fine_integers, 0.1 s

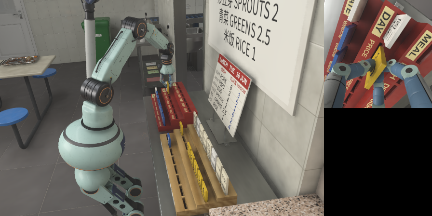R 369 423 124, 0 0 -100, 100 0 0, 2, tips 0 -13 146, 6 5 144, -6 5 144. Base. Camera 170 -1198 815, 8 88 -46, 99 -12 -6
36906,42253,12448,22175,22246,89,234,0,-1279,14561,552,474,14390,-574,475,14381,0,0,0

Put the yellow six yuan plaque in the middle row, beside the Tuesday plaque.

36920,42352,12248,22174,22250,87,2080,0,1554,12608,-956,-1715,12769,1029,-1710,12663,-2,-1,0
